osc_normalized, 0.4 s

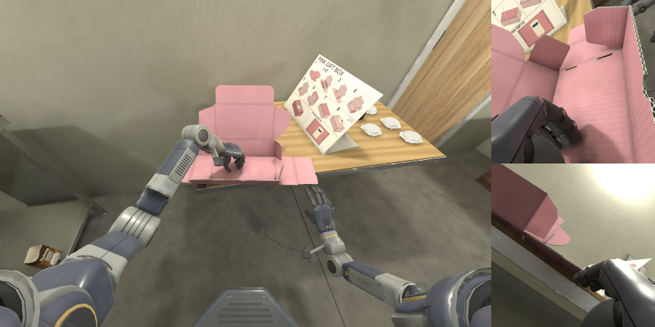R 484 -253 706, 89 17 -42, 41 8 91, 96, tips 15 -12 123, 21 104 125, 4 106 126, -12 107 121, -28 101 104. L 590 46 789, 1 0 -100, -48 88 0, 24, tips 15 -26 124, 21 -65 125, 4 -66 125, -12 -67 122, -27 -69 109. Base. Head 0 49. Camera 108 -1 1366, 66 0 -75, 0 -100 0

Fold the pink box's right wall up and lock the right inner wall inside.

[0.060, 0.021, 0.237, 0.056, 0.136, -0.037, -1.00, 0.000, 0.000, 0.000, 0.000, 0.000, 0.000, 0.000, 0.000, 0.000, 0.000, 0.000, 0.000, 0.000, 0.000, 0.000, 0.000, 0.000, 0.000, 0.000, 0.000, 0.000, 0.73, 0.006, -0.061, -0.015, -0.003, 0.033, -0.010, -0.002, 0.018, -0.011, 0.000, 0.000, 0.000, 0.000, 0.000, 0.000, 0.000, 0.000, 0.000, 0.000, 0.000]
